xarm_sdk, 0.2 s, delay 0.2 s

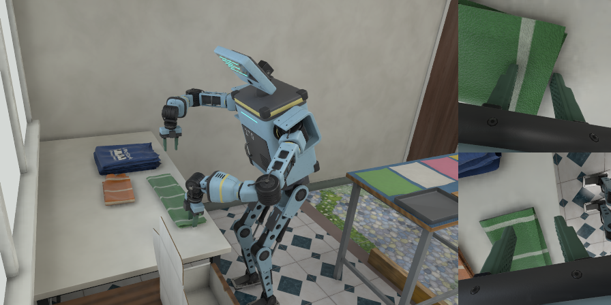R 455 -295 955, 0 0 -100, -100 1 0, 49. L 505 206 816, 1 -13 -99, -5 99 -13, 42. Base. Camera 986 1505 1769, -40 -82 -40, -91 42 6
right.set_servo_cartesian([455.1, -295.5, 954.7, -179.8, 0.2, -90.4])
right.set_gripper_position(381)
left.set_servo_cartesian([505.4, 206.2, 816.1, -172.3, 0.2, -177.2])
left.set_gripper_position(323)
base.move(0.0, 0.0, 0.0)

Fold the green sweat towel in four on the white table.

right.set_servo_cartesian([455.4, -295.5, 954.7, -179.8, 0.2, -90.4])
left.set_servo_cartesian([505.6, 200.6, 814.2, -169.7, 0.1, -177.2])
left.set_gripper_position(222)
base.move(0.0, -0.1, 0.0)
